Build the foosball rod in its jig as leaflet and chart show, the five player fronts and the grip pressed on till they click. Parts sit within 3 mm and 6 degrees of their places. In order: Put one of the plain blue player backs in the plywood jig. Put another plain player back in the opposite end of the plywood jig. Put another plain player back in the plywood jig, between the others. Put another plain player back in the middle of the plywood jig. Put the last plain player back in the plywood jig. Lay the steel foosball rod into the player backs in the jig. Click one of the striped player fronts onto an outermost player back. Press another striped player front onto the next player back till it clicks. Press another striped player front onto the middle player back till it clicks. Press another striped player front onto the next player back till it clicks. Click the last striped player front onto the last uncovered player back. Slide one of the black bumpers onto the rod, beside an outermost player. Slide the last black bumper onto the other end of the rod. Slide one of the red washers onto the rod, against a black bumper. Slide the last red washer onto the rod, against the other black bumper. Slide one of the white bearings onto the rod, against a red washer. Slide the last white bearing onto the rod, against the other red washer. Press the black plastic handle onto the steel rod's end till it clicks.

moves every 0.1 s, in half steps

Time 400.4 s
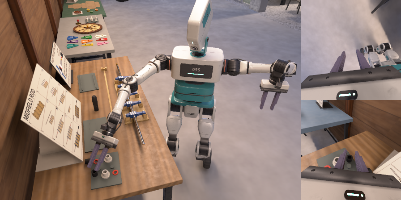C535 R422726435463558427411500546033e464681557 L659697512500600500402500520044e704662562

R499512498
R498524497499500503500
R500530496
R499528498
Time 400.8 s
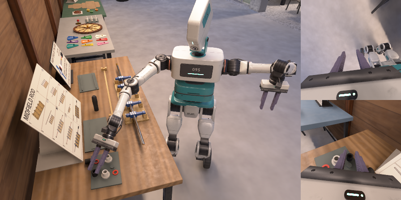C535 R421731434462557427411499546033e466683555 L659697511500600500402500520044e704662562

R500524500
R500518500
R500510500
hold
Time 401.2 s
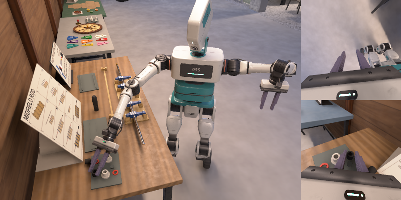C535 R422734434462557427411499546033e467685555 L659697511500600500402500520044e704662562

R500502500
R500502500500500500495
hold
hold
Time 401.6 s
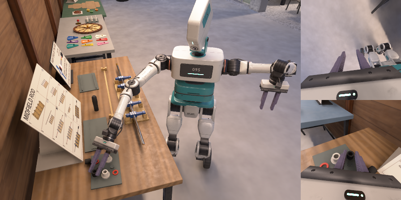C535 R422735434462557427411499546033e467685555 L659697512500600500402500520044e704662562

hold
hold
R500500500500500500495
hold
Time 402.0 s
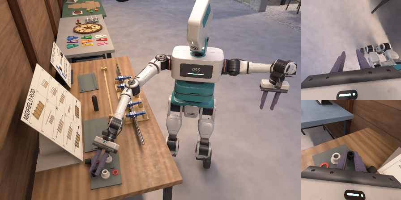C535 R422735434462557427411499546026e467685555 L659697512500600500402500520044e704662562

R500500500500500500495
hold
R500500500500500500495
hold
R500500500500500500505
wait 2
R500468500500500500505
R500434500
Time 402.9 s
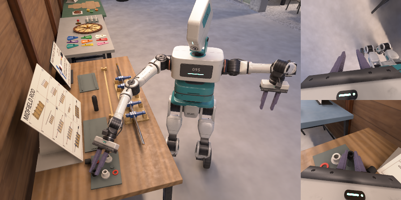C535 R422732434462557427411499546024e467684555 L659697511500600500402500520044e704662562

R498410501
R501404502
R503400510
R508406521e471448526
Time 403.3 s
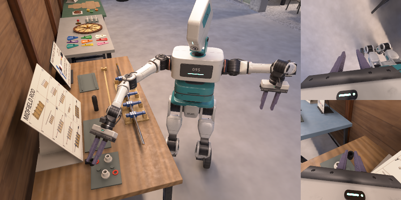C535 R422711435462557427411499546023e462674558 L659697511500600500402500520044e704662562

R512426544e450458550
R520452567
R524460581
R525464587
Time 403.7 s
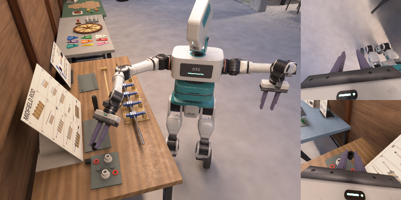C535 R426698448461556427411499546023e450668572 L659697512500600500402500520044e704662562

R524466578
R520474562
R512484537
hold
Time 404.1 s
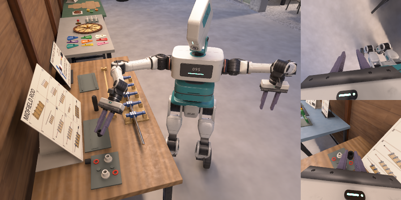C535 R430692462462557427411499546023e443666585 L659697512500600500402500520044e704662562

hold
hold
hold
B499500498
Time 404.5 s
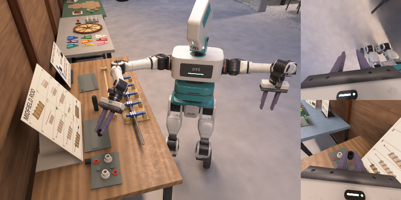C535 R430692462462557427411499546023e443666584 L659697511500600500402500520044e704662562

R500500500 B495500490
B490500477
R498498504 B485500463
R496500505 L498498501 B480501450
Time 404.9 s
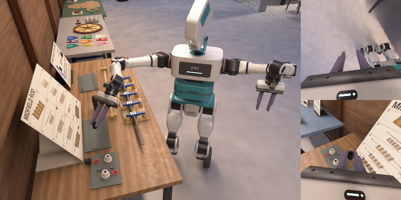C535 R418692480456557431415499553023e442666597 L651697510500600501404500529044e701662558

R498500504 L497500499 B475502441
B472502434
B471502430
R499500501500502500500 B471502429
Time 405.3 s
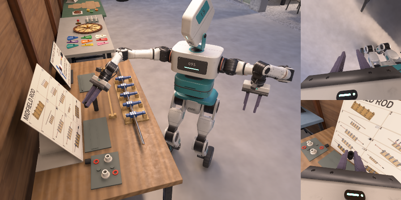C535 R397692528442557441428499570023e445666636 L631697508501600500412500548044e690662545

B472502431
L500500500 B475501436
R501500498 B478501445
B482501456
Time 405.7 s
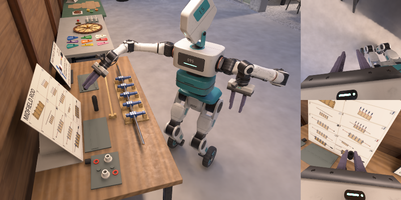C535 R387692573432557453443499582023e455666672 L613697510501600500423500563044e677662535

R502500497 B487501469
L503500499 B493500483
R500502496 B500500492
R500502496 L501500498 B508500488
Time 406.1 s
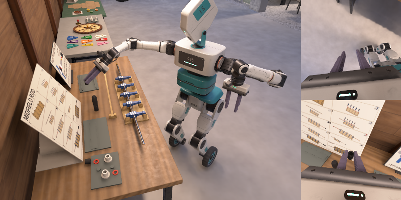C535 R386692585430557457447499585023e460666683 L608697511500600500426500567044e673662532

R499502497501500498500 B516500475
R497502501 B523499460
R496502503 L496500500 B530498448
R496502503 B535498439
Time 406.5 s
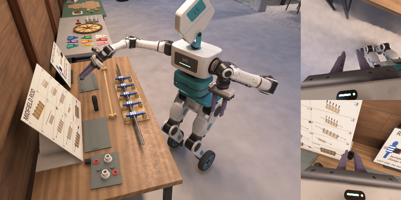C535 R372692605425557467459499591023e458666690 L582697502500600500436500577044e653662517

R497502501 B539498432
L498502499 B541497429
B541497429
B539497431
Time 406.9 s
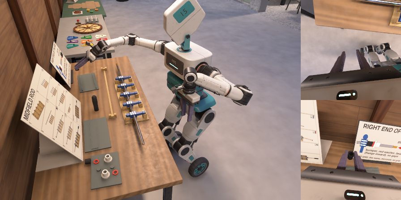C535 R355692641420558484480499598023e458666706 L538698494501600500454500589044e611662494

B536498437
B531498446
B525499457
L504498500 B517499470
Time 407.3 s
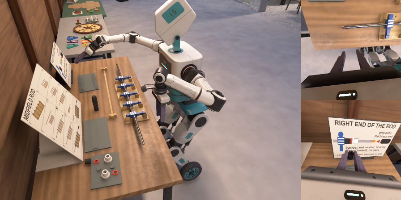C535 R348692669418558496495500600023e460666718 L506697495501600500468500595044e575662483

R502498498 B509500484
R502498496
L504500498
hold
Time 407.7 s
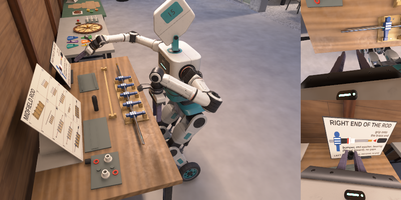C535 R348692671418557498497499600023e461666719 L503697495501600500470500595044e569662482

hold
hold
hold
hold
R514508516492504494500 L488504496500490502500
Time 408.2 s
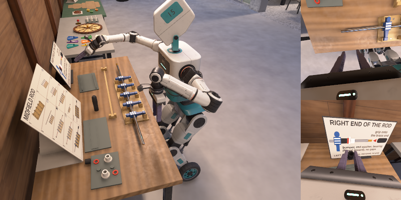C535 R348692671419558498497500600023e461666719 L503697495500600500469500595044e569662482

R530518532484510486500 L476506490500478504500
R540522544480512482500 L468508486502470506500
R545526550478514480500 L464512486502466508497
R547526550476514478500 L462512484500464508500
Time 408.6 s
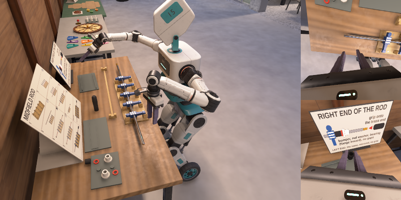C535 R357698681427568495508516598023e466668726 L495700492495600501447497585044e567661482

R547526552476514478500 L460510484500464508500
R547526552476514478500 L462510484502466508500
R549528549476514478500 L462510484500466508500
R548526547476514478500 L462512484500464508500
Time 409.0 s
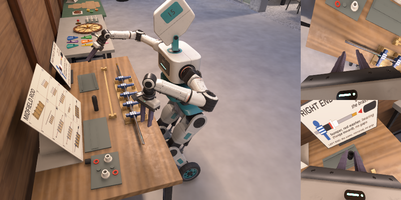C535 R368703692438577489523532592023e474669733 L487702489490600499427493568041e564660481

R549526549476514478500 L462512484502464508500
R547524550476514478500 L462510482502464508500
R547524550476514478500 L462510482504466508500
R549526549476514478500 L460510484504466508500
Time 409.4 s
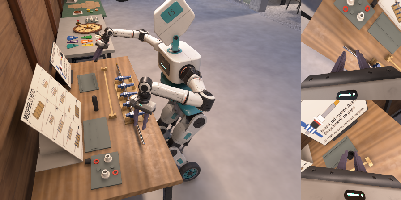C535 R379709703449584480538543582023e482670739 L478704485485599499411487545041e561660481

R548524547476514478500 L462510484504464508500e488488502
R546522548476514478500 L462510484504466510500e490490502
R549524549476514478500 L462510484504466510500
R549524549476514478500 L462512484506466508500
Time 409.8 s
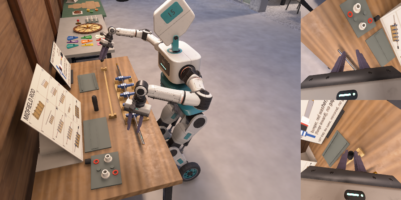C535 R389714714460586468554550567023e489671743 L470707482479598498404480519041e557658482

R546522548476514480500 L462510484506466508500
R546522548476514478500 L462510484506466510500
R546522548476514478500 L462508484506466510500
R546522548476514478500 L462510482508466510500
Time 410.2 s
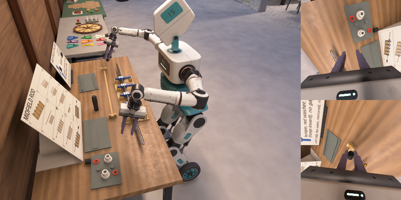C535 R400719725470584456569552550023e494672745 L461709478474596497404473492041e553658482

R546522548478514478500 L460510484508466510500
R546522548478514478500 L462510484508466508500
R546522548476514478500 L462510484508466508500
R544520546476514480500 L466508486508470508500
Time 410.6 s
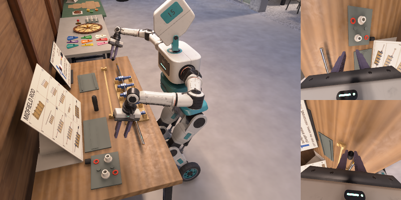C535 R410724736477579443582547533023e495672745 L452711475469595496411469465041e548658483

R542522542478514480500 L474506488506476508500
R526532522486510484500 L480506492506484506500
R508538498492504492500 L486504494504488504500
R500526492 L492502496
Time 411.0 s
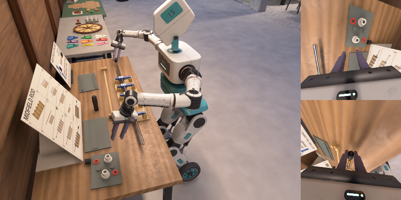C535 R415731739481575436588542523023e493674745 L449712473466594495417468454041e546658483

hold
hold
hold
hold
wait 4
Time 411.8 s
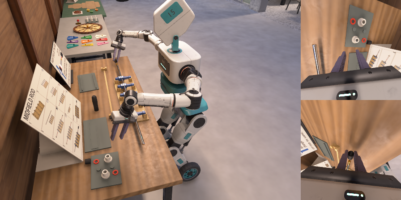C535 R415731739481575437588542523023e493674745 L448712473466594495417468454041e546658483

R508502476
R514504452498500500500
R515502448
R512500454
